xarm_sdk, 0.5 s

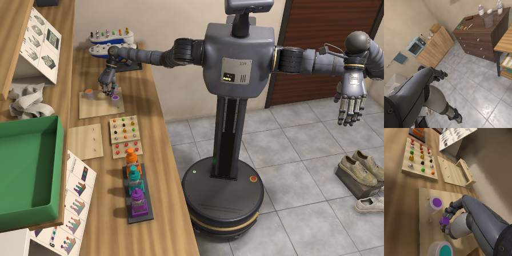R -81 -675 56, 3 -2 -100, 97 -24 3, 16, tips 15 28 124, 24 59 126, 6 60 125, -10 41 60, -21 41 54. L 420 355 471, 0 0 -100, -100 0 0, 96, tips 15 12 123, 21 -106 124, 4 -106 125, -13 -107 122, -28 -104 102. Base. Camera 1352 -9 1184, -73 -10 -68, -15 99 1
right.set_servo_cartesian([-81.3, -674.7, 55.8, 178.0, 0.4, 76.2])
right.set_gripper_position(143)
right.move_thumb(15.0, 28.5, 124.5)
right.move_index(23.8, 58.8, 125.7)
right.move_middle(6.0, 60.4, 125.0)
right.move_ring(-9.8, 40.7, 60.0)
right.move_little(-21.0, 40.6, 54.4)
left.set_servo_cartesian([420.1, 354.7, 471.0, 180.0, -0.1, -90.0])
left.set_gripper_position(850)
left.move_thumb(15.0, 12.0, 123.1)
left.move_index(21.1, -105.7, 124.2)
left.move_middle(4.0, -106.2, 125.3)
left.move_ring(-12.5, -106.9, 121.5)
left.move_little(-28.1, -104.4, 102.2)
base.move(0.0, 0.0, 0.0)

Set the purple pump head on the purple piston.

right.set_servo_cartesian([14.2, -679.4, 92.7, 179.9, 2.1, 83.8])
right.set_gripper_position(11)
right.move_thumb(16.0, 42.6, 120.4)
right.move_index(23.1, 51.4, 123.5)
right.move_middle(5.5, 55.1, 123.0)
right.move_ring(-9.8, 41.7, 57.0)
right.move_little(-21.4, 41.6, 51.2)
left.set_servo_cartesian([420.6, 354.2, 470.9, 180.0, 0.0, -90.0])
base.move(0.0, -0.1, 0.0)
